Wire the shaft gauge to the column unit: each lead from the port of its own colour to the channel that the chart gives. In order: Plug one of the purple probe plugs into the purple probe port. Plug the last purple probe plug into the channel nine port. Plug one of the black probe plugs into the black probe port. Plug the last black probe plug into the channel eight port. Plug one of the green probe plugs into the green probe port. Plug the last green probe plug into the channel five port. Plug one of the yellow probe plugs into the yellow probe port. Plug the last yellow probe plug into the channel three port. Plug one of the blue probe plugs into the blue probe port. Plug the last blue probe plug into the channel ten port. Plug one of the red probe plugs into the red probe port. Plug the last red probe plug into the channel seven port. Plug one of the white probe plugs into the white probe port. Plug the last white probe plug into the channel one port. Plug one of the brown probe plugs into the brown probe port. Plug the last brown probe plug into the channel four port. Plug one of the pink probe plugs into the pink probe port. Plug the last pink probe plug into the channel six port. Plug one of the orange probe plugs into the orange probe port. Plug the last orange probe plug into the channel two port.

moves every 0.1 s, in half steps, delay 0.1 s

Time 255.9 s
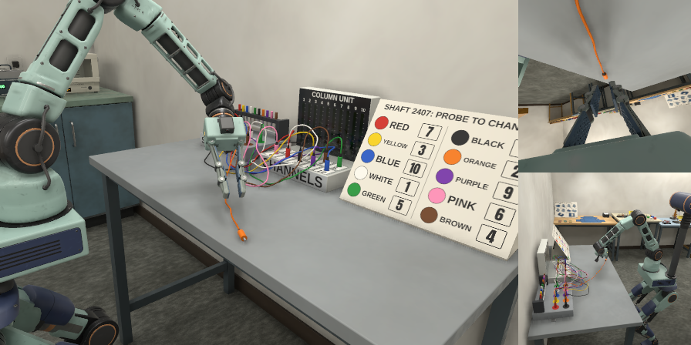C519 R488587453520564426596501526024e417483475

R502510496
hold
hold
R500500500
hold
hold
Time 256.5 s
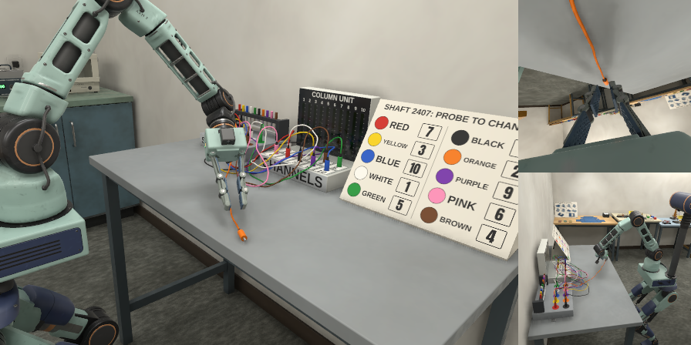C519 R488591451520564426596501527024e419484476

R503504490
R506510478500498498500
R509516461500494498500
R512522451500492500500
R514530453
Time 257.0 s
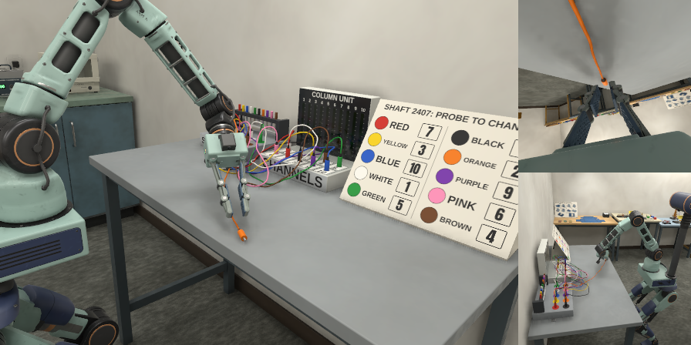C519 R490594444523564427596500529024e420484475

R511534463
R508526477
R503518488
hold
hold
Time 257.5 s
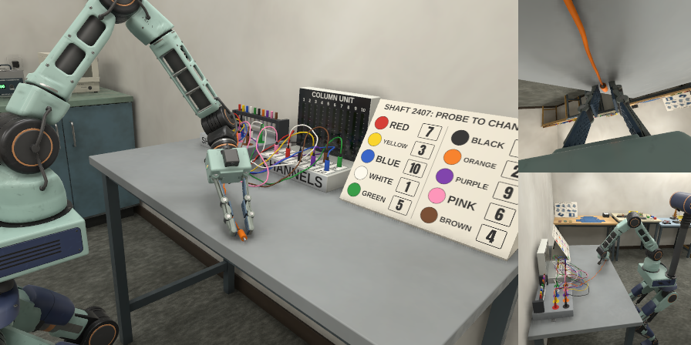C519 R492600437523564427595500530024e424487476

R500506498502500500490
R500506498502500500490
R500506498500500500490
R502506500500500500483
hold
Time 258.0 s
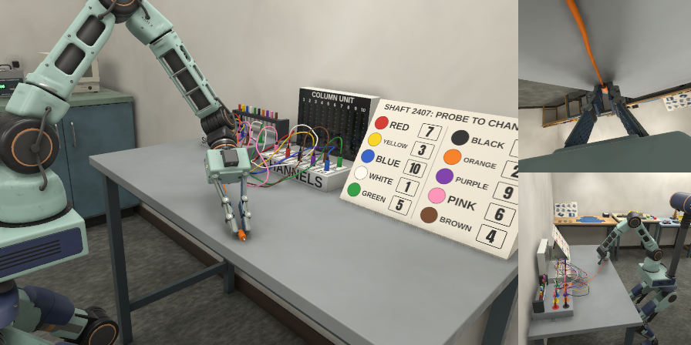C519 R492600437523564427595500530014e424487476

hold
hold
hold
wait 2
R504484506
R505458512
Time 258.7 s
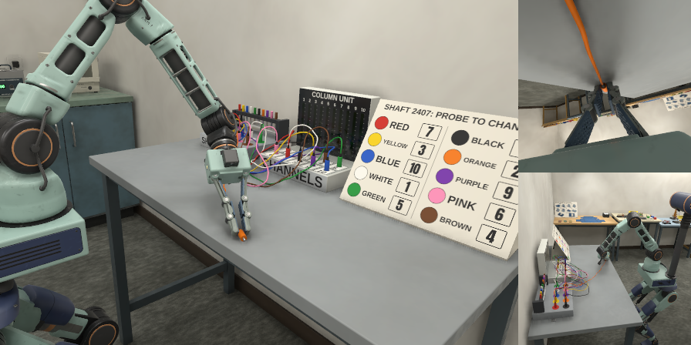C519 R492600437523564427595500530013e424487476

R506420521502500500500
R510396529504502498500
R515388541514508495500
R522390556525514494500
R529406570535520491500
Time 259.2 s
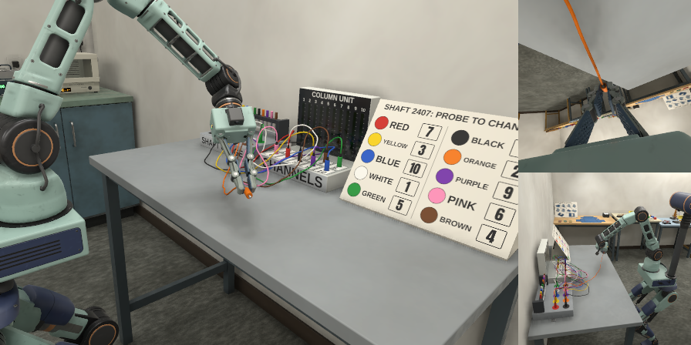C519 R495575445522570432596495527013e415477465

R532430581541524489500
R535452589543526487500
R537472591545526488500
R538486597547526486500
R538496597547526486500
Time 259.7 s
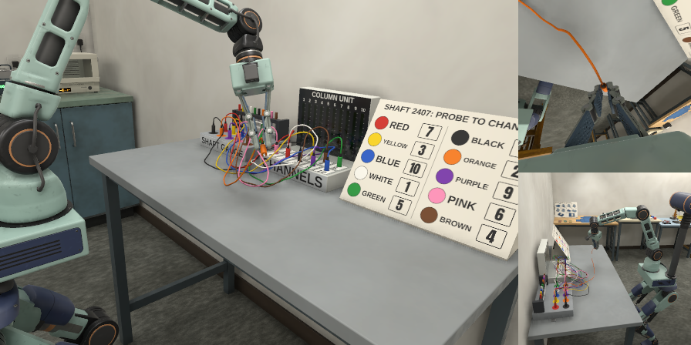C519 R504560469518590459598480498013e415475460

R538500599547526486500
R539502595547526486500
R536502597547526486500
R536502597547526486500
R538504599549526486500e502504506
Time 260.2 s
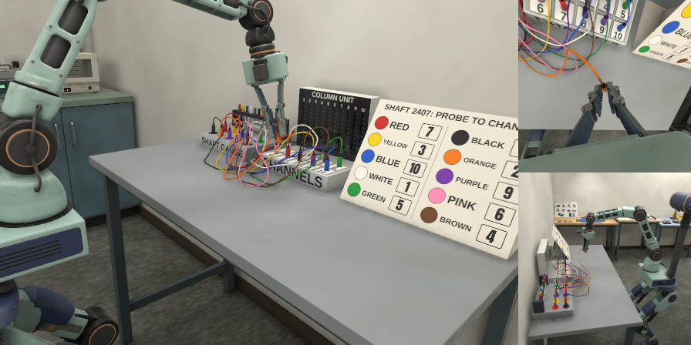C519 R514559496524597496590477464013e420477461

R537504595547526486500e500504506
R536504599547528486500
R536504601547526486500
R538508605547524486500
R539514609543524485500
